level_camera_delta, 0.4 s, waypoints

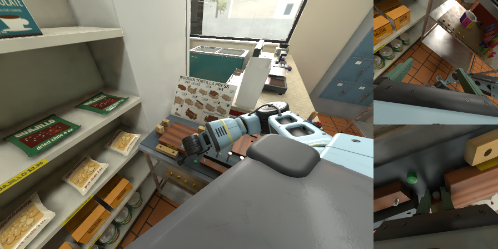R 42 564 420, 10 86 51, -87 -18 46, 25. L -250 642 -87, 21 67 71, 97 -20 -10, 110. Base. Head -34 41. Camera 1420, 0 66 75, 100 0 0

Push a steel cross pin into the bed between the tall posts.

R500492498499500500507 L500499500 B500500500 E500500
